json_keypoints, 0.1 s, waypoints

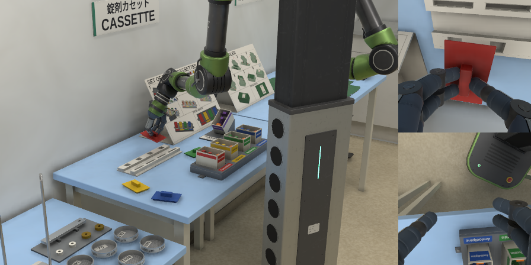R 222 -229 153, 0 1 -100, -49 87 1, 68, tips 0 -43 145, 12 42 147, -12 42 147. L 512 275 95, 37 2 -93, -42 90 -14, 9, tips 0 13 145, 12 -13 147, -12 -13 147. Base. Camera -1414 1069 860, 83 -43 -35, -46 -89 0
{"right": {"points": [222.6, -230.3, 273.4, 243.7, -267.4, 153.0, 200.8, -191.0, 153.8], "thumb": [0.0, -42.8, 145.3], "index": [11.5, 42.0, 146.7], "middle": [-11.5, 41.9, 146.7]}, "left": {"points": [467.5, 272.0, 206.9, 505.7, 287.7, 93.3, 517.9, 261.6, 97.5], "thumb": [0.0, 13.4, 144.8], "index": [11.5, -12.5, 146.9], "middle": [-11.5, -13.1, 146.6]}, "base": [0.0, 0.0, 0.000]}

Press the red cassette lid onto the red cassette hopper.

{"right": {"points": [223.0, -228.8, 273.4, 243.8, -267.1, 153.3, 200.8, -191.2, 153.4], "thumb": [0.0, -42.7, 145.3], "index": [11.5, 43.2, 146.7], "middle": [-11.5, 43.2, 146.7]}, "left": {"points": [422.4, 242.3, 216.5, 463.6, 262.2, 105.2, 478.9, 250.6, 110.5], "thumb": [0.0, 3.4, 140.6], "index": [11.5, -3.6, 143.7], "middle": [-11.5, -5.5, 142.9]}, "base": [0.3, 0.5, 0.000]}
